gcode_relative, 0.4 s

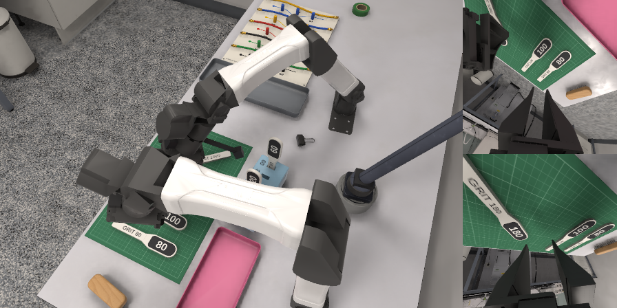R 427 81 62, 43 27 -86, -50 86 1, 44. L 413 250 175, 39 -16 -91, -24 93 -27, 22. Camera 180 486 836, 16 -52 -84, -96 -29 0

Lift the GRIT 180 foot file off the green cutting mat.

T1 G91 G1 X-10.5 Y-14.9 Z-8.3 A-2.0 B2.2 C0.8 S44.0
T2 G91 G1 X0.0 Y-0.3 Z0.2
